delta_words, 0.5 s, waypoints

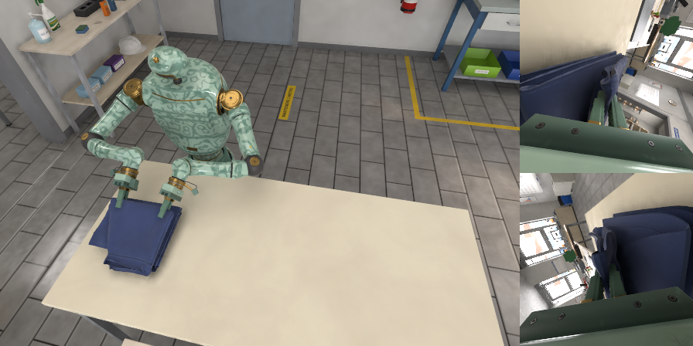R -593 1005 724, -18 45 -88, 10 89 44, 11. L -412 1010 677, -37 45 -81, -12 -89 -44, 8. Base. Camera 1106, -2 75 66, 100 3 0

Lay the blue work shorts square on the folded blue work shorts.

R right 8 down 22 away 27 tipnear 1 close 5 L right 8 down 22 away 27 tipaway 0 close 3 B500500500
